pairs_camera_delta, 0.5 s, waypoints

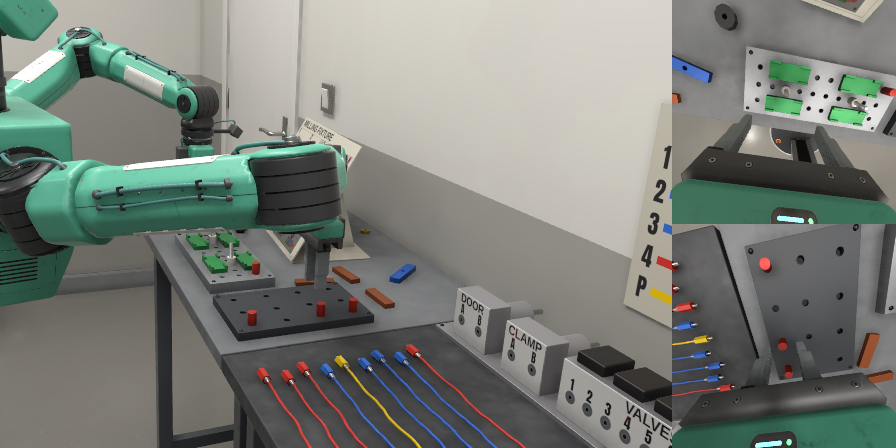R -37 98 1268, -7 95 30, -40 -30 87, 36. L -308 -61 1576, -6 96 29, 41 29 -87, 92. Base. Camera 549, 6 -96 -29

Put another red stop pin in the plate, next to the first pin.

R: position x=+12 y=+23 z=+9 rotation rx=-0.2 ry=+0.1 rz=-0.4 | L: position x=+0 y=+0 z=+1
